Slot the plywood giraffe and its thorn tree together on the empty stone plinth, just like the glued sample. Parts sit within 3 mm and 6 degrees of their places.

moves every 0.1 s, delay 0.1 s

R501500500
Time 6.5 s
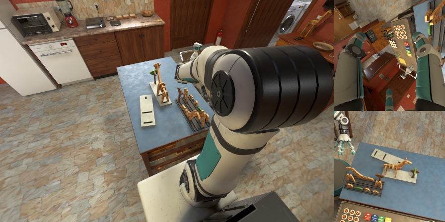C551 R560619400567555549439505579158t500410647i585472647m553573647r447573647l415472647e529530284

B504499500
B514497500
B527495500
R500501504 B536493499
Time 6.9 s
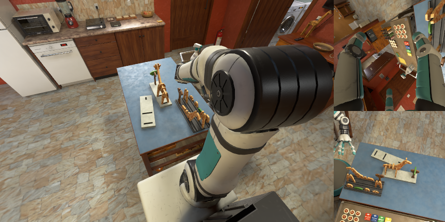C551 R560618401567555550439504579158t500410647i585472647m553573647r447573647l415472647e529530285

B538493499
B533494500
B523496500
hold
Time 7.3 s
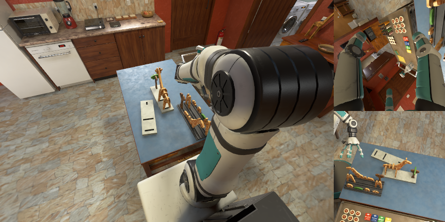C551 R560619400568555549439505579158t500410647i585472647m553573647r447573647l415472647e530530283

hold
R501498496
hold
hold
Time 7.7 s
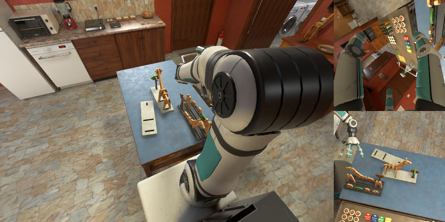C551 R560619400567555550439504579158t500410647i585472647m553573647r447573647l415472647e529530284

hold
hold
hold
hold
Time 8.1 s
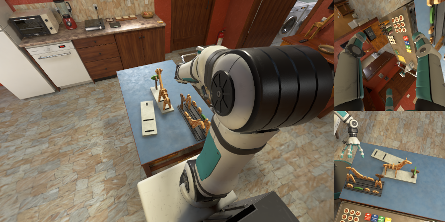C551 R560619400568555549439505579158t500410647i585472647m553573647r447573647l415472647e529530284

Ri502499499l498499499
Ri510497495l490497495
Ri519494489l481494489
Ri518494489l482494489
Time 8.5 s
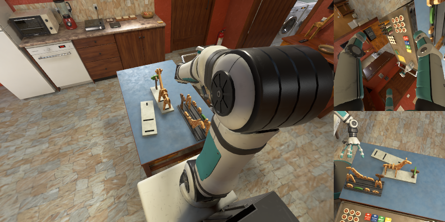C551 R560619400568555549439505579158t500410647i594469643m553573647r447573647l406469643e529530284

Ri516495489l484495489
Ri512496491l488496491
Ri507498494l493498494
Ri504499496l496499496
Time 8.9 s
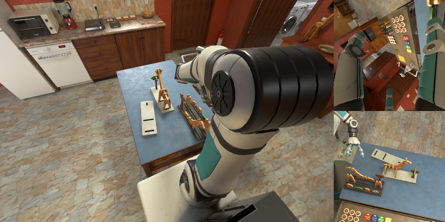C551 R560619400568555549439505579158t500410647i611464631m553573647r447573647l389464631e529530284

hold
R500501501499499500500t500504500m498497500r502497500
R500503503499497501500t500507500m496494500r504494500
R499508507497495501500t500510500m494492500r506492500
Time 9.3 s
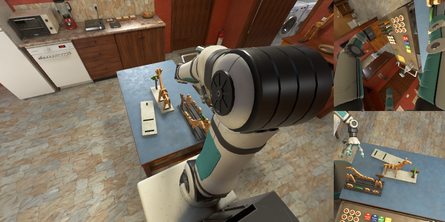C551 R559619401567555550438505578158t500412647i612464629m552571647r448571647l388464629e529530285

R498512510495491502500t500510500m494492500r506492500
R496516514494488503500t500509500m494491500r506492500
R496518515494486503500t500507500m494491500r506491500
R495520516494484503500t500505500m494491500r506491500
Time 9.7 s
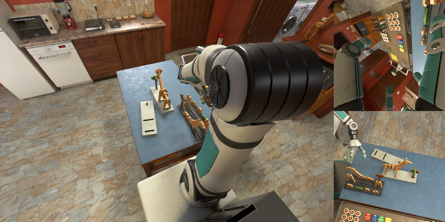C551 R557627407556562555425509566131t500426647i613464629m543559647r457559647l387464629e529530289

R494519516494483503500t500505500m493491500r506491500
R493519515495483504500t500506500m493491500r507491500
R493518514496483504500t500507500m493491500r507491500
R495520512496483503500t500508500m493491500r507491500
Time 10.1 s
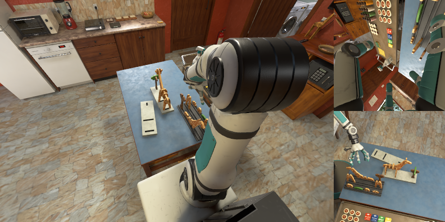C551 R554634413541568561413510548112t500432647i613464629m536550647r463550647l387464629e530531292

R496522510496483503500t500508500m493491500r507491500
R497525508496483503500t500509500m493491500r507491500
R497525506496483503500t500508500m493490500r507490500
R497525505497483504500t500508500m493490500r507490500
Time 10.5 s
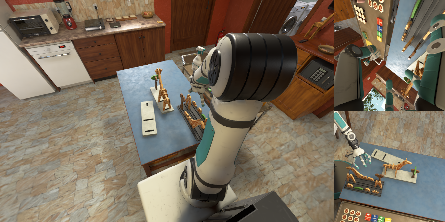C551 R551645417522573564403508524088t500442647i613464629m528539647r471540647l387464629e531532299

R497525504498483504500t500509500m493490500r507490500
R495525505499483504500t500510500m493490500r507490500
R491524508501483504500t500511500m493490500r507490500
R487524513502483503500t500511499m493490499r507490499
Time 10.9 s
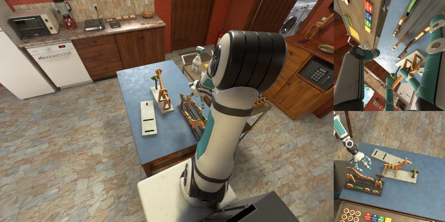C551 R548656420502576565400503499062t500453647i613464629m520528647r480528647l387464629e535535308

R482525517502483503500t500512499m496495499r504495499
R480527519503483502500t500512500m497496500r503496500
R480527519504485502500t500512500r502498500
R483524516504488502500m500499500r500499500
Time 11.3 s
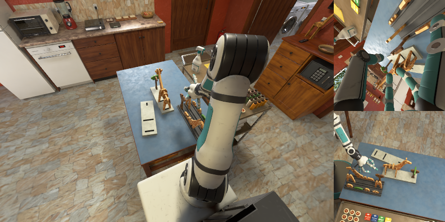C551 R540667428483573566403500474040t500468647i613464629m515521647r485521647l387464629e538541321

R487519512503492501500t500508496i499500501m494492496r506492496l501500501
R493512507502495500500t500501500i500500501m500499500r501499500l500500501
R497507502t500501500m499500500
R499502500t500508497i497501503m496495497r503495497l503501503
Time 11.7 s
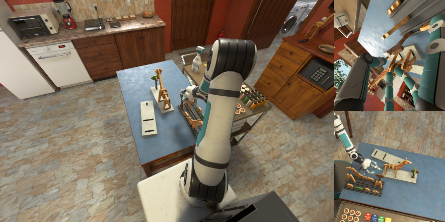C551 R535674432475571566407500464029t500475645i613463629m512517646r488517645l387463629e540548331

Rt500499501i499500500m501502501r499502501l501500500
Rt500499500m501500500r500499500
Rt500497503i502499498m503504502r497504502l498499498
hold
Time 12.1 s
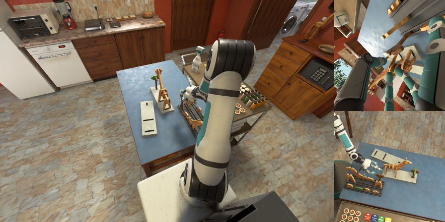C551 R535675433475571566407500464029t500476646i612464629m513517646r487517646l388464630e540548332

hold
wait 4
R501499498
hold
R500498498
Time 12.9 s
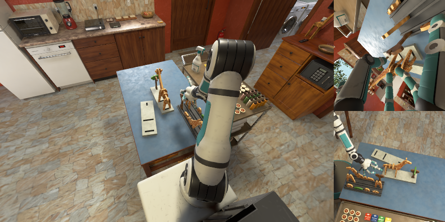C551 R535675432475571566407500464031t500476647i613463629m514519646r486519646l387463629e540548332

hold
R500499499
R500501500
R499509504
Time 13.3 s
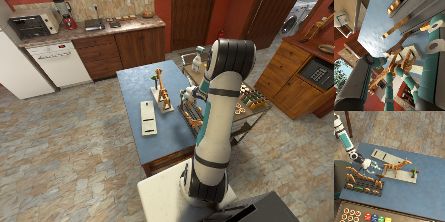C551 R535675432475571566407500464031t500476647i613463629m514519646r486519646l387463629e540548332

R498518507
R498522509
R497522509
R497521508
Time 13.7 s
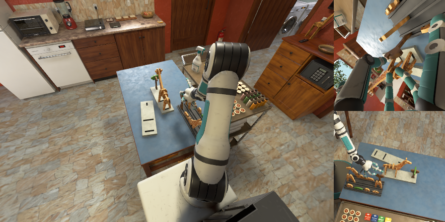C551 R534681435475571566407500464031t500476647i613463629m514519646r486519647l387463629e540553337

R497521508
R497522509
R497521509500500501500
R497516507
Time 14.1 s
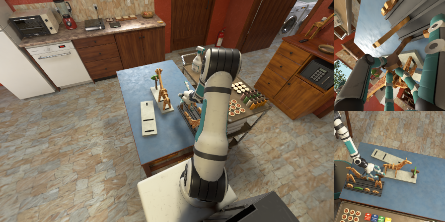C551 R533691439475571566407500464031t500476647i613463629m514519646r486519647l387463629e541560344

R498511504
R499506501
R500502500
hold
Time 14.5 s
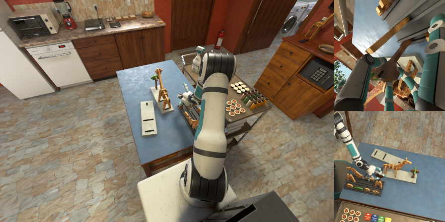C551 R532697442474571566407499464031t500476647i613463629m514519646r486519647l387463629e541565348

R500499499
Rt500503500m499499500r501499500
Rt500506500m497496500r503496500
hold
Rt500506500m497496500r503496500
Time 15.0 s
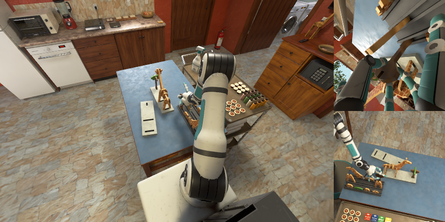C551 R532697442474571566407499464026t500480647i613463629m512517647r487518647l387463629e541566348

Rt500506500m497496500r503496500
Rt500506500m497496500r503496500
Rt500506500m497496500r503496500
Rt500506500m497496500r503496500
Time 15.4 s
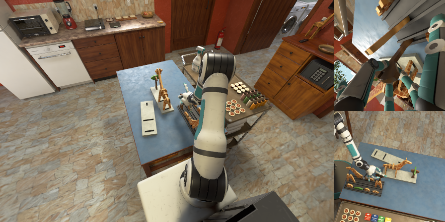C551 R532697442474571566407499464015t500487647i613463629m509513647r490513647l387463629e541566348

Rt500502499m499498499r501498499
Rt500515490i497501503m492488492r508488492l503501503
Rt500526479i494502505m486480483r514480483l506502505
Rt500532473i494502505m483475478r517476478l506502505
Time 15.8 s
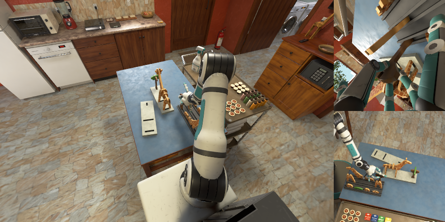C551 R532697442474571566407499464010t500489647i612464630m507512647r492512647l388464630e541565348

R500498499i494502505m485476479r515476479l506502505
R500493499t500530475i494502505m485475479l506502505
R500489499i494502505r514475480l506502505
R500487499i494502504m486475479l506502504
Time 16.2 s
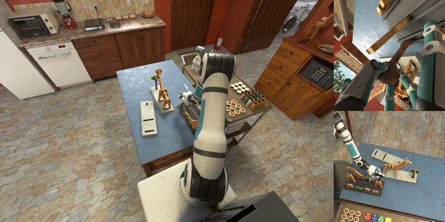C551 R532696442474571566407499464008t500490646i604466636m506512646r494512646l396466636e540565348

R500488498i494502504l506502504
R500490499i494502504l506502504
R500493499i493502504r513475480l507502504
hold
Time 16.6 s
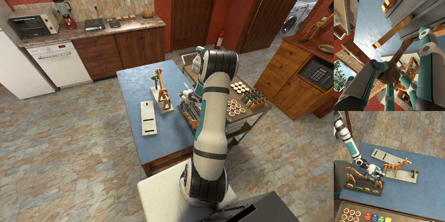C551 R532691442474571566407500464008t500490646i597468641m506511646r494512646l403468641e540562346

hold
Ri496502502m487474479l504502502
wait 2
R500495500
R498489500
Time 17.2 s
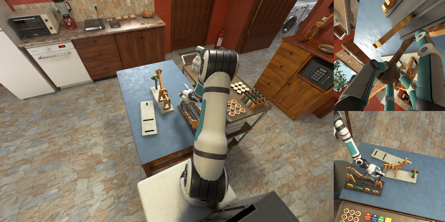C551 R532691442474571566407499464008t500490646i591471645m506511646r494511646l409471645e540562345

R493479502
R487470504501501499500i499500501m488473479r512474480l501500500
R481461505502501499500
R477454505502502499500
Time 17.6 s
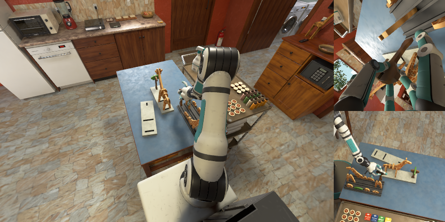C551 R528682444475570567407501464008t500490646i590471645m506511646r494511646l410471645e536555339

R475451504502502499500
R475451502503502500500i501500499r511474480
R475451500504502500500
R475451499504502500500
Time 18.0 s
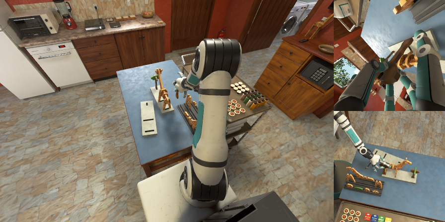C551 R519664445477568569406502467008t500490646i590471645m506511646r494511646l411471645e532547331

R475454498503502500500i499500500
R474459497503502500500
R469471499501502500500
R463484502500502501500
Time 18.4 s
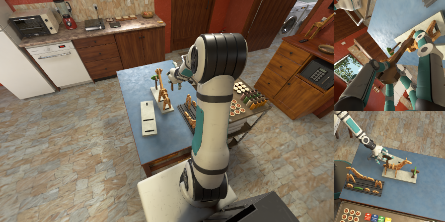C551 R506643445480565574404504471008t500490646i589471645m506511646r493511646l411471645e526539319

R457497507499502500500
R455505510
R463507509m489473479r510474480
R474506506500501501500
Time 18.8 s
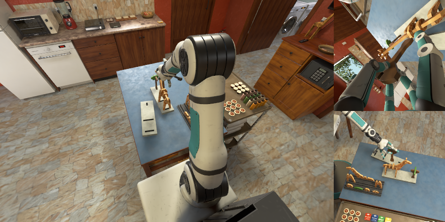C551 R488643449482566573404504473008t500490646i589471645m506511646r493511646l411471645e519542323

R481505504501501501500
R482505504
R478513505502501501500
R473523507501502501500
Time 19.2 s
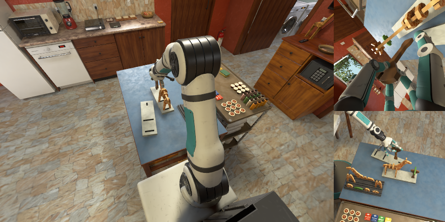C551 R479646451483566573404504474008t500490646i589471645m506511646r493511645l411471645e514546327

R471536507499503501500
R473542506498504502500
R476545503497504502500m490473479r509474481
R478546501497503501500
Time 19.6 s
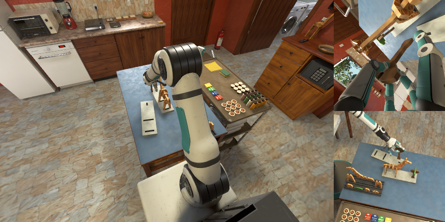C551 R467662454485567572402502479008t500490646i589471645m506511646r493511645l411471645e506556336

R479546499497503501500
R480545498498503501500
R485540497498502500500
R490532496499501500500
